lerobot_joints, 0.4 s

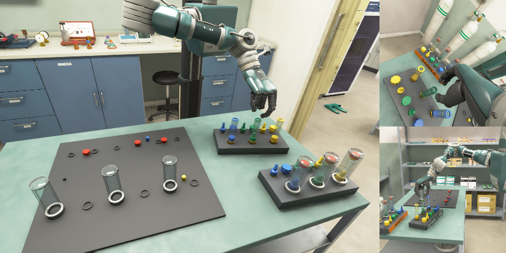R joints 106 44 -111 118 55 -64 81, 543 -76 173, 5 1 -100, 99 9 5, 29, tips 15 25 125, 24 69 126, 6 69 126, -10 40 66, -22 39 59. Torso joints 734. Base. Camera 952 -562 501, -72 39 -57, 45 89 4
{"j1.pos": 105.9, "j2.pos": 44.1, "j3.pos": -110.9, "j4.pos": 118.4, "j5.pos": 54.7, "j6.pos": -64.2, "j7.pos": 80.9, "grip.pos": 30, "thumb_x.pos": 14.8, "thumb_y.pos": 25.1, "thumb_z.pos": 124.6, "index_x.pos": 24.0, "index_y.pos": 68.7, "index_z.pos": 126.1, "middle_x.pos": 6.5, "middle_y.pos": 68.9, "middle_z.pos": 125.8, "ring_x.pos": -9.6, "ring_y.pos": 39.9, "ring_z.pos": 66.4, "little_x.pos": -21.8, "little_y.pos": 39.0, "little_z.pos": 59.3, "t1.pos": 733.5, "forward.pos": 0.0, "left.pos": 0.0, "turn_left.pos": 0.0}

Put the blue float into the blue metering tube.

{"j1.pos": 109.3, "j2.pos": 57.4, "j3.pos": -114.0, "j4.pos": 120.9, "j5.pos": 56.7, "j6.pos": -59.5, "j7.pos": 70.8, "grip.pos": 30, "thumb_x.pos": 14.8, "thumb_y.pos": 24.5, "thumb_z.pos": 124.6, "index_x.pos": 23.9, "index_y.pos": 68.6, "index_z.pos": 126.1, "middle_x.pos": 6.4, "middle_y.pos": 69.0, "middle_z.pos": 125.8, "ring_x.pos": -9.7, "ring_y.pos": 39.9, "ring_z.pos": 66.4, "little_x.pos": -20.9, "little_y.pos": 38.7, "little_z.pos": 60.0, "t1.pos": 734.3, "forward.pos": 0.1, "left.pos": 0.0, "turn_left.pos": 0.0}
